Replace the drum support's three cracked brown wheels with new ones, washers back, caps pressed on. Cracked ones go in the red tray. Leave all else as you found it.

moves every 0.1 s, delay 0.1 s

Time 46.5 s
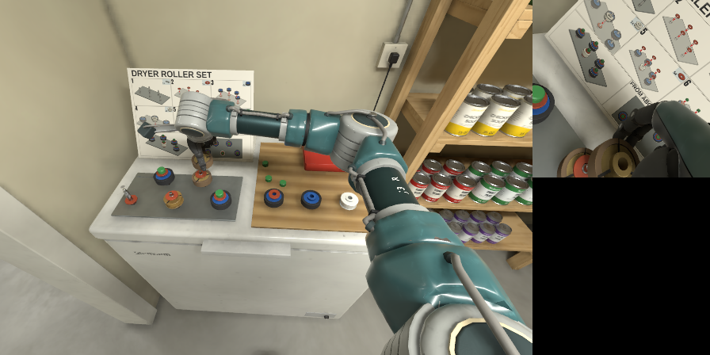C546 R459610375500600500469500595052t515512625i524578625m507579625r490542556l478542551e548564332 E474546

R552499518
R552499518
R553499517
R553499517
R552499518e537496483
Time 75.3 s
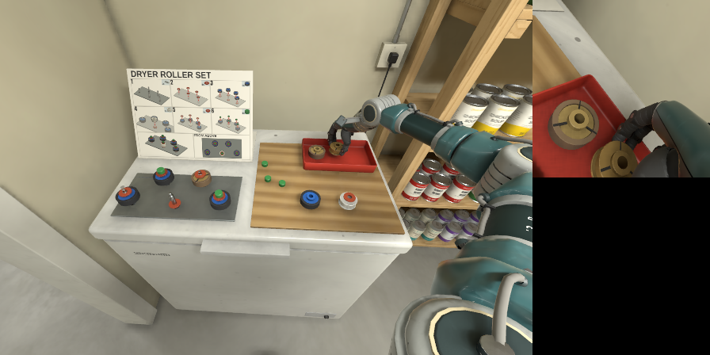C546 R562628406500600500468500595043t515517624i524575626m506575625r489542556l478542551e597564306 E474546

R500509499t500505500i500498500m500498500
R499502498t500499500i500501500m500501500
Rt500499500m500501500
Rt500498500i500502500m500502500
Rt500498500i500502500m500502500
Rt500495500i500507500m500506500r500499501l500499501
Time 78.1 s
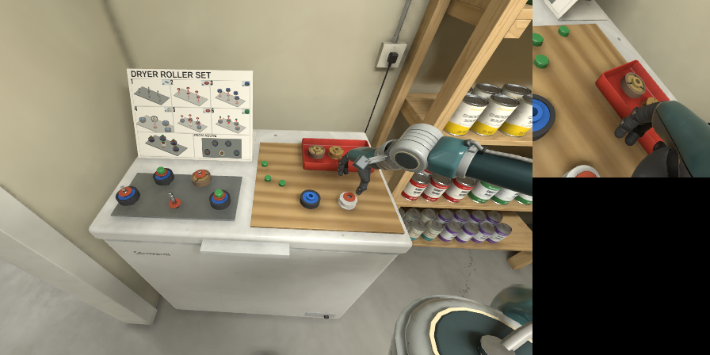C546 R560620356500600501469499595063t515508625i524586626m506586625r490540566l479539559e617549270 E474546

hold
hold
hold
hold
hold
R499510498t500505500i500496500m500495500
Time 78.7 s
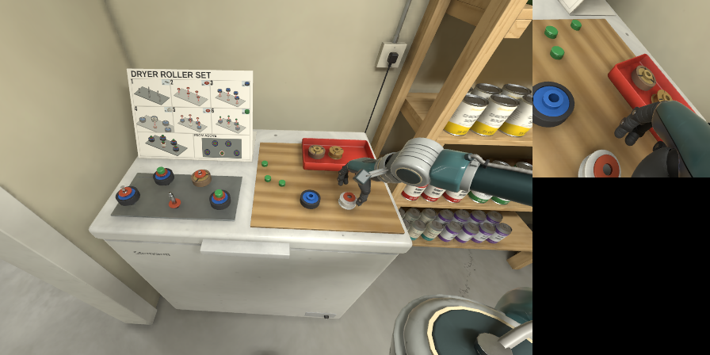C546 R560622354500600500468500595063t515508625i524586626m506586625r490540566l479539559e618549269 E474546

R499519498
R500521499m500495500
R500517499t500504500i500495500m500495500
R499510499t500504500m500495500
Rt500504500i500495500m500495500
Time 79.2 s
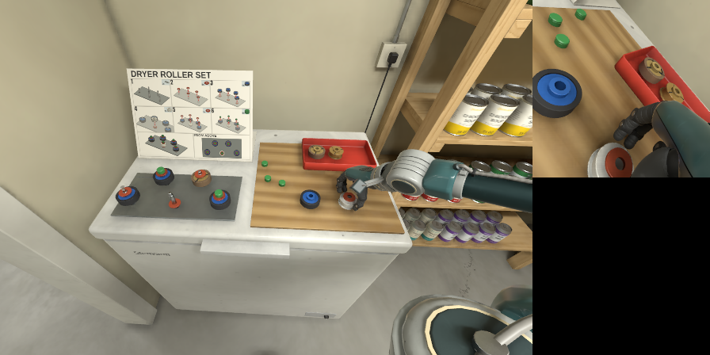C546 R560631353500600500468500595051t515513625i524580626m506579625r490540566l479539559e617549272 E474546

Rt500504500i500494500m500495500
Rt500499500i500494500m500499500
Ri500494500
Rt500507499i499497499m500497499
Rt501515498i499496499m500494498r500500497l500500498
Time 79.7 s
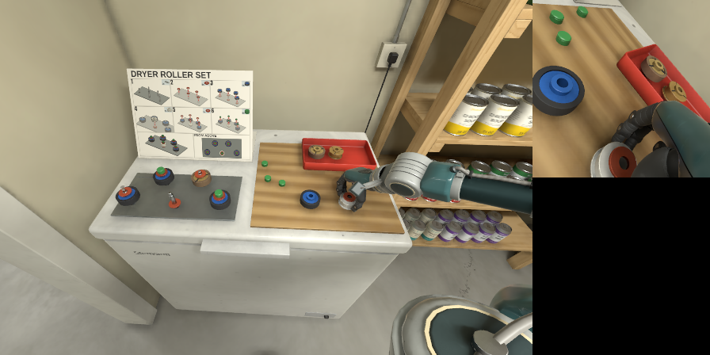C546 R560631353500600500468500595047t515513625i524574626m506576626r490540566l479539559e617549272 E474546

Rt501521496i499494498m500491497
R499498498t501519497i499492499m500492498r500500497l501500497
R499489498i499490498m500490498r500500497l501501497
R499478499t501518497r500500497
R497465499r500500497l500500498
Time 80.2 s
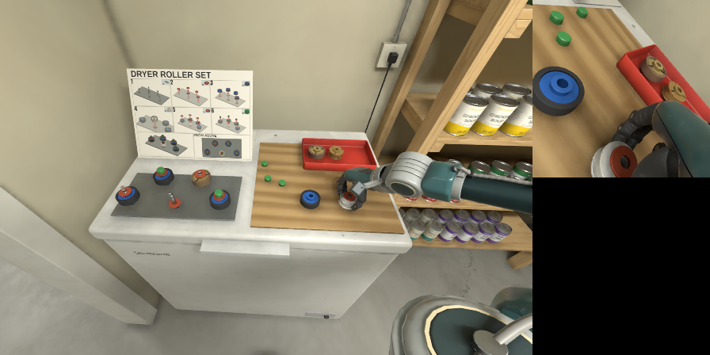C546 R560628353500600500469500595043t515516624i524574625m506575625r490540562l479540556e617549270 E474546

R494456498r500500497l500500498e501499491
R484455498e501504497
R471460498r500501497l500501498
R457474498
R449487499
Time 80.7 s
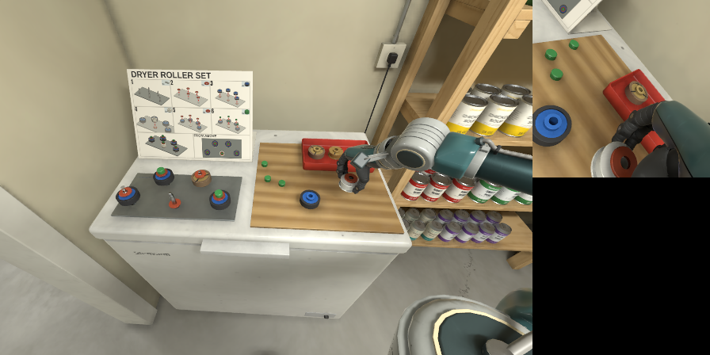C546 R551608353499600500469499595043t515516624i524574625m507574625r490540558l479540553e617551273 E474546

R445496499i499491498r500501499l500501499
R445499498
R445500498
R445499498r500501499
R445499498
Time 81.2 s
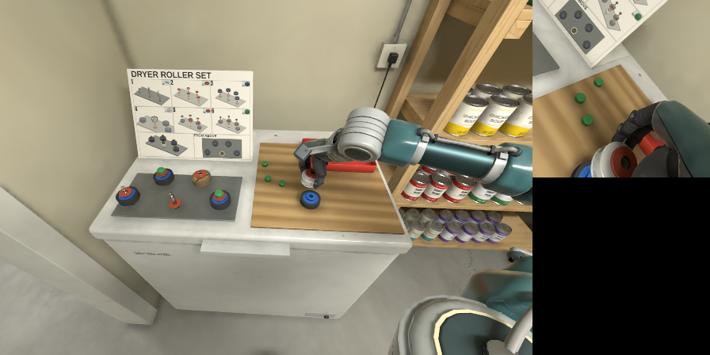C546 R523606353500600500469500595043t515516624i524574625m507574625r490541557l478542552e605558297 E474546

R445499498
R445499497t502518497i499492499r499502499l500500499
R446499497e455511539
R446499498e451506536
R445499498
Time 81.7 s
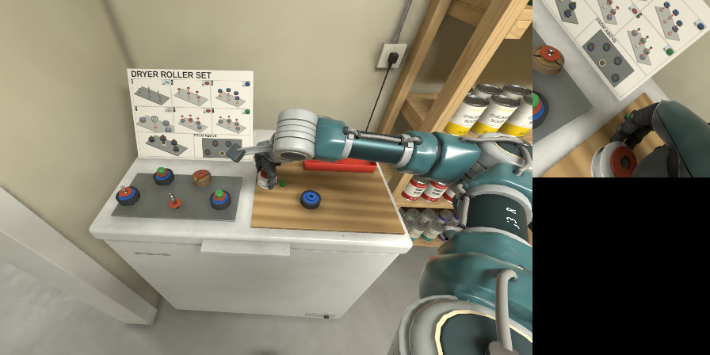C546 R495606352500600500469500595043t516516624i524574625m507574625r490543555l478542551e583564319 E474546

R445499497
R446499497
R446499498
R445499498
R445499498e447499512
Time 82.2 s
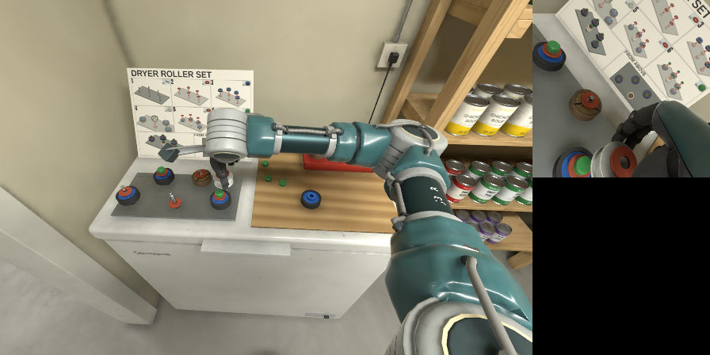C546 R466606351500600500468500595043t516516624i524574626m507574625r490543555l478542551e554567331 E474546

R445499497
R446501497
R449503498
R461510498
R474515498
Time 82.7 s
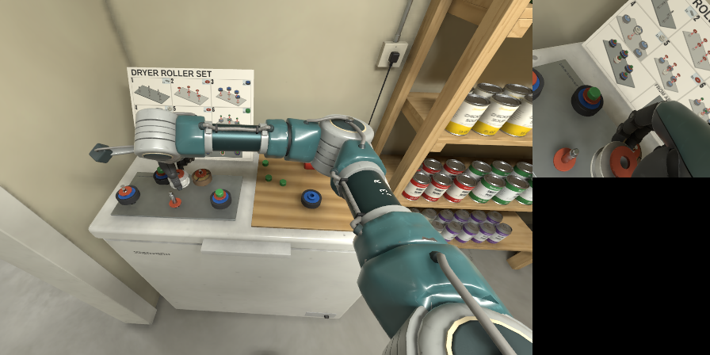C546 R439606351500600500468500595043t516516624i524574626m507574625r490543555l478542551e528567333 E474546

R488511498
R497503499
hold
R500500499
R499501499
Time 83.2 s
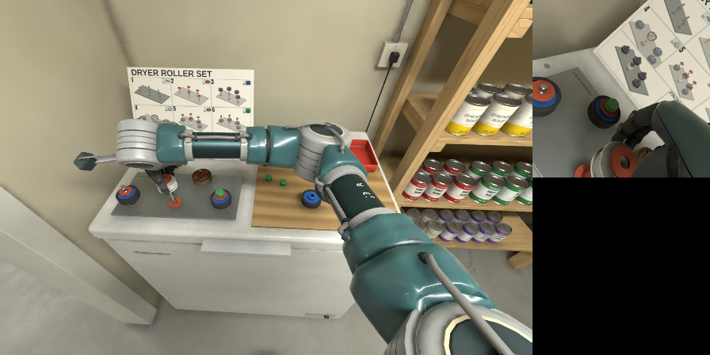C546 R434610350500600500468500595043t516516624i524574626m507574625r490543555l478542551e526569332 E474546

R499506499
R499512499
R499515499
R500514499e500504499
R500511499
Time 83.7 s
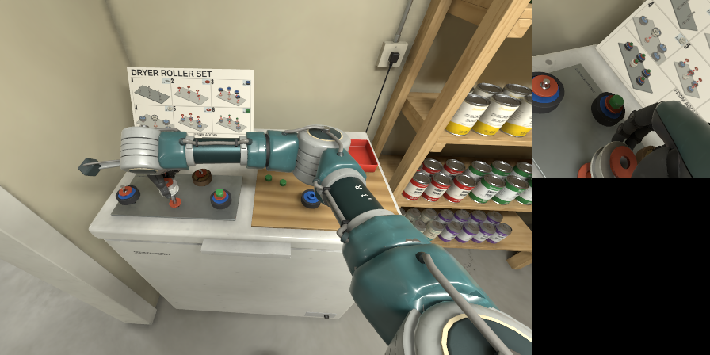C546 R434615351500600500468500595043t516516624i524574626m507574625r490543555l478542551e526572332 E474546

R500508499
hold
hold
hold
R500506499
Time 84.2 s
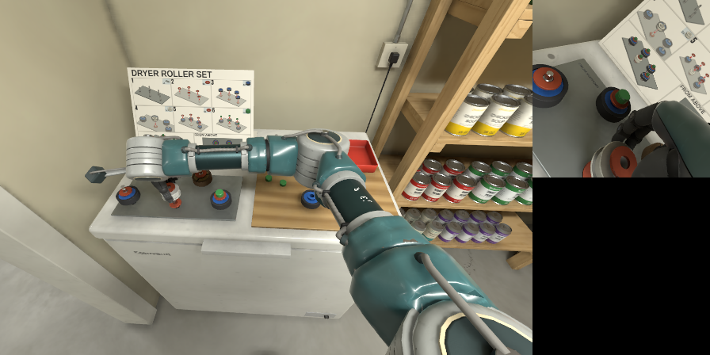C546 R434619351500600500468500595043t516516624i524574626m507574625r490543555l478542551e526573331 E474546

R500513499
R500516499
R499514499
R499511499
R500508499t500514498i499494499m499493498
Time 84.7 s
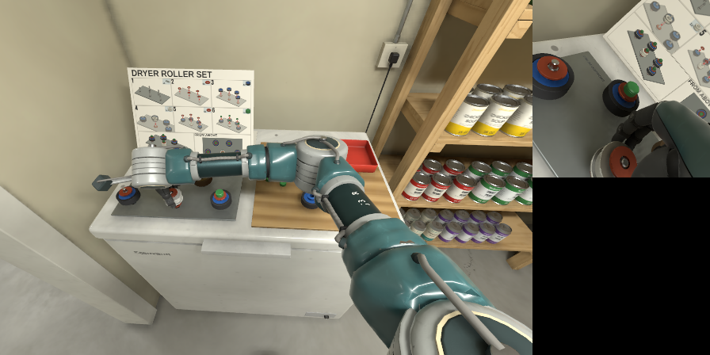C546 R434626351500600500468500595043t516516624i524574626m507574625r490543555l478542551e526577331 E474546

Rt500505500i500498500m500498500
R500501499t500499500i500501500m500501500
Rt500499500i500501500
Rt500499500i500502500m500502500
Rt500498500i500503500m500503500
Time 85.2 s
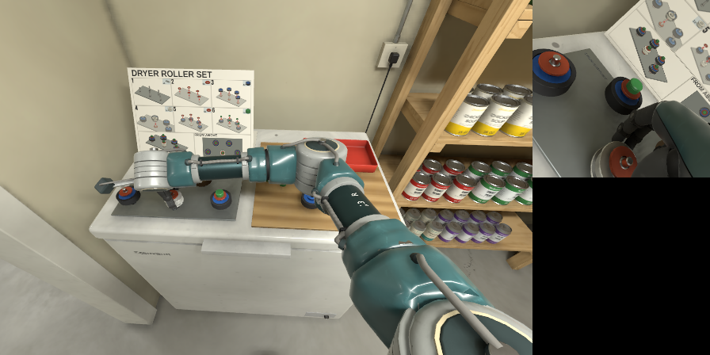C546 R434627351500600500468500595047t516514624i524576626m506576626r490543555l478542551e526577331 E474546

Rt500495500i500507500m500507500r500499501l500499501
Rt499492500i500509500m500509500r501497503l501497503
Rt499495500r500499505l500499504
Rt499498500r500497505l501499503
Rr500499506l501500506
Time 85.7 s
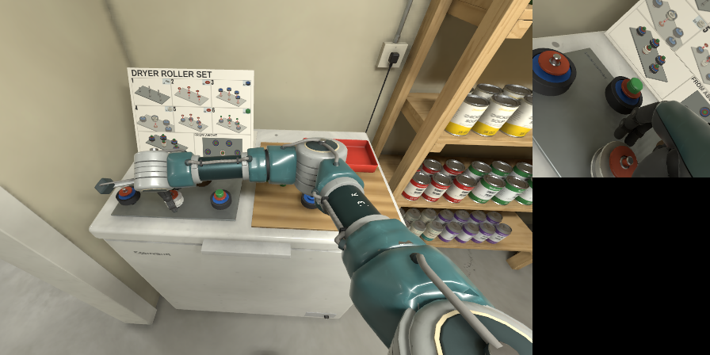C546 R434627351500600500468500595063t515507625i524585626m506585626r490541560l478540554e526577330 E474546

Rt500501500
Rr500501503
Rr500500502
Rr500500502l500500501
R499497499
R499486499
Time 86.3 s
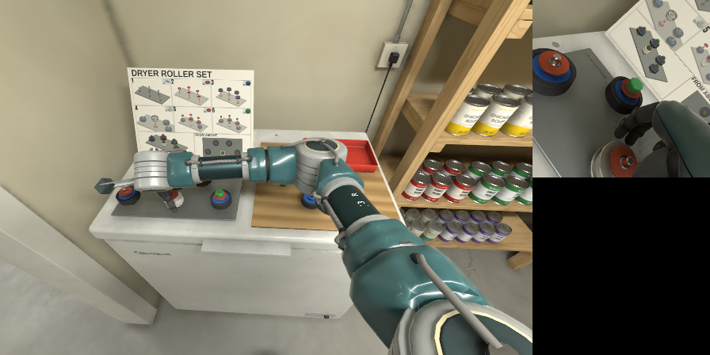C546 R434627351500600500468500595063t515508625i524585626m506585626r490540566l479539559e526577330 E474546

R501474500t500502500i499498500m500497500
R506466505t500505500i499496500m500495500e504482504
R512466513i500496500m500495500e510480505
R520477525t500504500i500495500m500495500e518486504
R526491534t500504500i500495500m500495500e525495502
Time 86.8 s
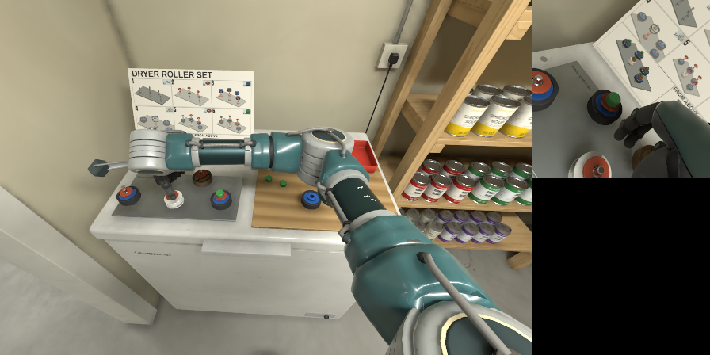C546 R437613355500600501468499595054t515512625i524581626m506581626r490540566l479539560e531570333 E474546

R529501538t500504500e526498501
R527508534t500504500i500495500m500495500
R518516523t500504500i500494500m500494500
R508522510t500504500i500494500m500494500
R502521501t500504500i500494500m500494500
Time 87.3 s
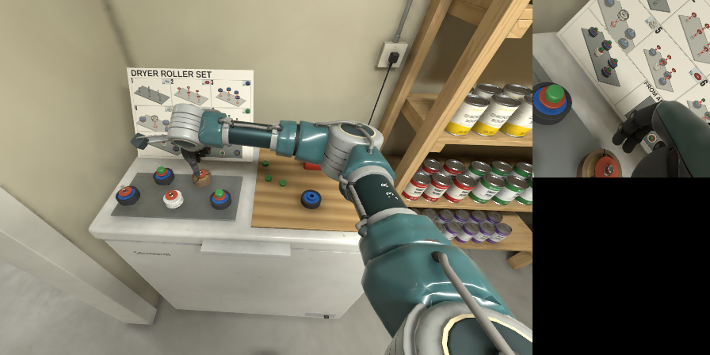C546 R450617371500600500468500595041t515517625i524573626m506573626r490540566l479539560e540571332 E474546

R500515499t500505500i500494500m500494500
R500507499t500505500i500494500m500494500
Rt499505500i500494500m500494500
R499500498t499505500i500494500m500494500
Rt500503499i500498499m500498499
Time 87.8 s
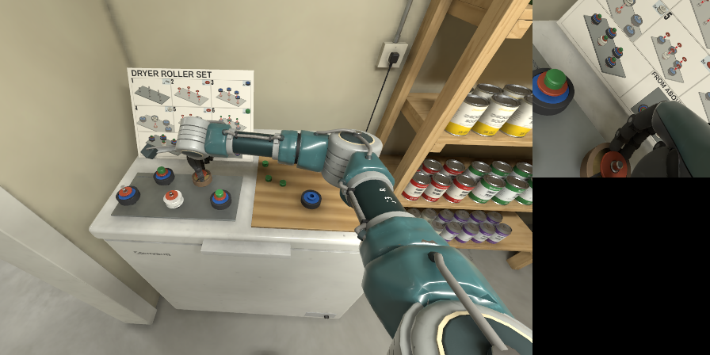C546 R450622372500600500468500595028t515522625i524566626m506565626r490540566l479539560e541573332 E474546

Rt501508498i499497498m500497498r500500499l500500499
Rt502512497i499495498m500495497r500500497l501500497
Rt502513497
Ri499493499m500494498r500500497
Rr500500497l501500497
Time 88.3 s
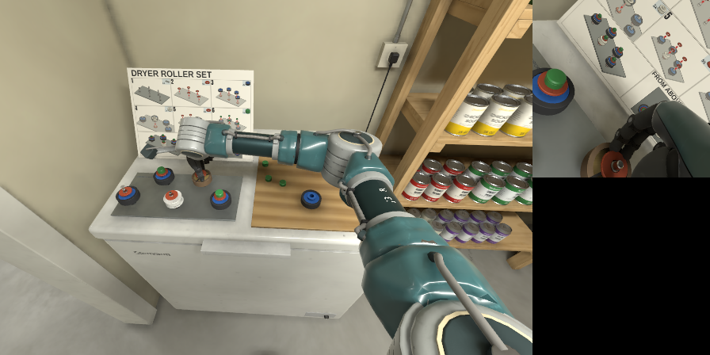C546 R450622372500600500468500595026t515524624i524565625m507565625r490540563l479539557e540573332 E474546

Ri499493498
R500496499r500500497
R500489499r500500497l500500498
R503478498
R510469496
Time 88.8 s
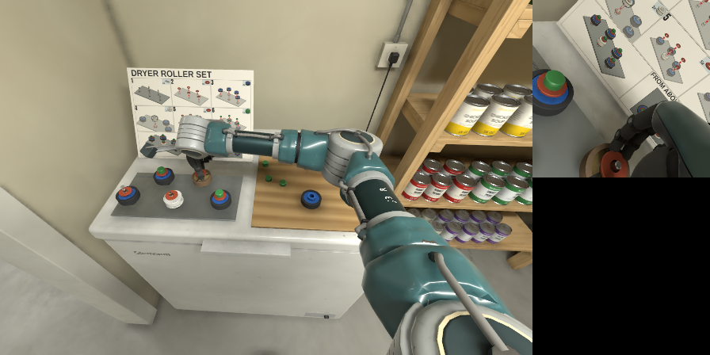C546 R450620372500600500468500595026t515524624i524565625m507564625r490540559l479539554e541572332 E474546

R523470494r500501498l500501498e523485500
R538480491e536487497
R548490489
R551497488r499501499l500501499
R551499488
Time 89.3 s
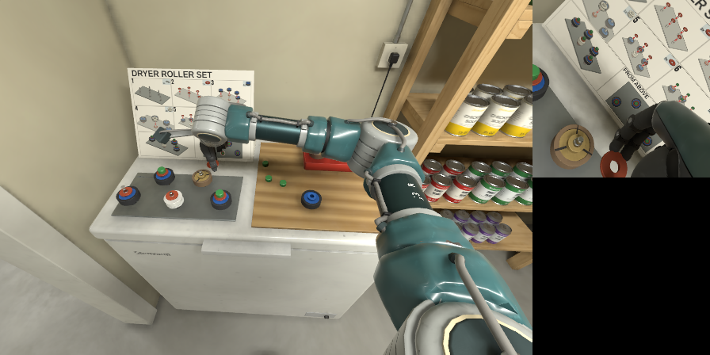C546 R467609368499600501469499595026t515524624i524565625m507564625r491541557l479540552e561567329 E474546

R550500488
R550500488t502512498r500502499l500501500
R550500488
R551500488
R551500488
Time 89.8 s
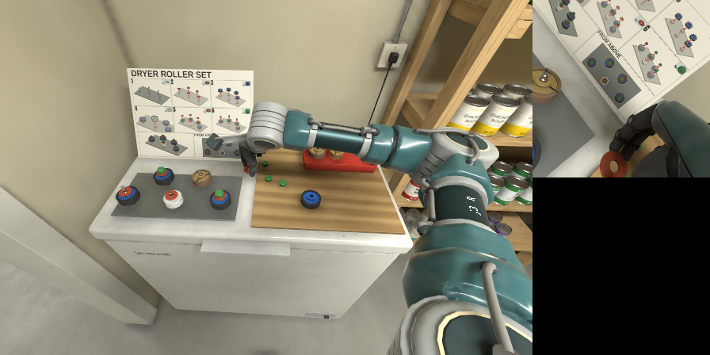C546 R494609363499600500468499595026t516523624i524565625m507564625r490543556l478542551e586565317 E474546

R551499489
R550499489
R550500488
R550502488
R544506490
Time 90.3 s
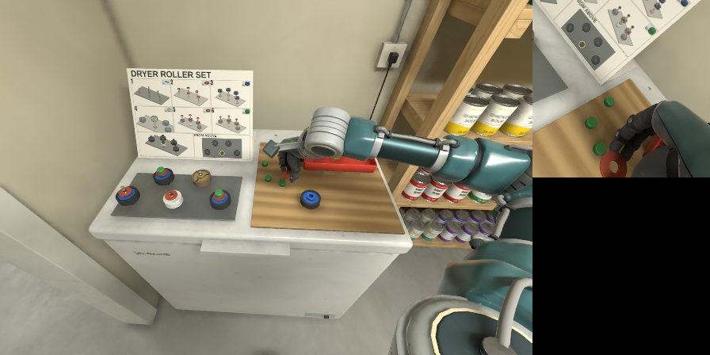C546 R521609357500600500468500595026t516523624i524565625m507564625r490543556l478542551e606558296 E474546

R532513492
R518514495
R507508498
hold
hold
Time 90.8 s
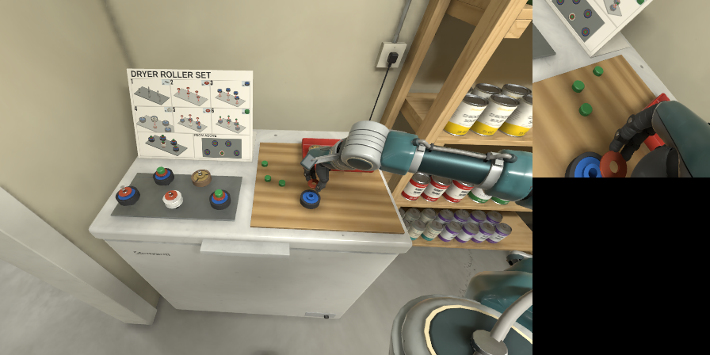C546 R533614355500600500468500595026t516523624i524565625m507564625r490543556l478542551e611555288 E474546

hold
R498510498
R498521498
R498527499
R499524499
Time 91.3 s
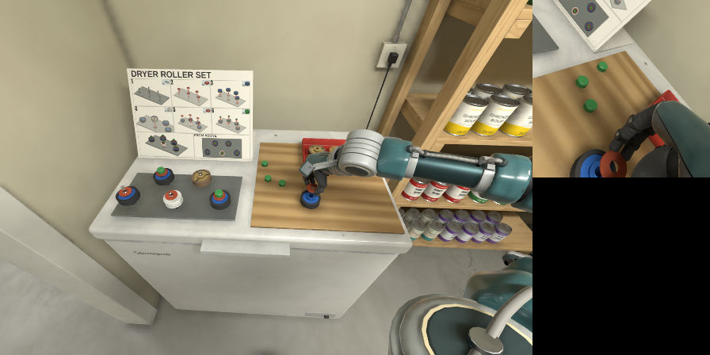C546 R533621355500600500468500595026t516523624i524565625m507564625r490543556l478542551e610556289 E474546

R499518498
R499510498t501509498i499495499m499496499
R499504499t500503500i500498500m500499500
Rt500499500i500501500m500501500
R500499499i500501500m501501500
